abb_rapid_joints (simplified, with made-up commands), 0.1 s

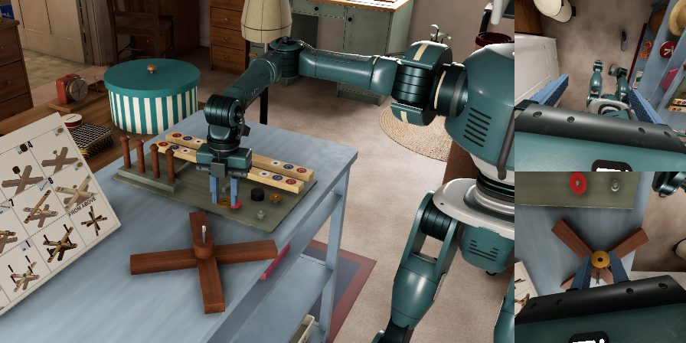R joints 102 85 -107 97 -89 85 -10, 392 -493 972, 0 1 -100, -36 93 1, 32. L joints 152 41 -110 110 140 -98 64, 315 157 1264, 0 0 -100, 0 -100 0, 110. Torso joints 428. Base. Camera 1158 112 1604, -72 -49 -50, -57 82 2
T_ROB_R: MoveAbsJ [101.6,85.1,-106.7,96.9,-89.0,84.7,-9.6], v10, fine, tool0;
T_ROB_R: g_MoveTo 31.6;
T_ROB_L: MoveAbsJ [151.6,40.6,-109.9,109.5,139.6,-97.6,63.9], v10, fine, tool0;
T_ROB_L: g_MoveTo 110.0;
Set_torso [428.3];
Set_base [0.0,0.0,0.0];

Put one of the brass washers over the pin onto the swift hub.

T_ROB_R: MoveAbsJ [105.4,78.7,-111.1,89.0,-86.5,83.9,-11.5], v400, fine, tool0;
T_ROB_R: g_MoveTo 0.0;
T_ROB_L: MoveAbsJ [151.6,40.7,-109.9,109.7,139.6,-97.5,64.0], v10, fine, tool0;
Set_base [0.2,-0.2,0.0];
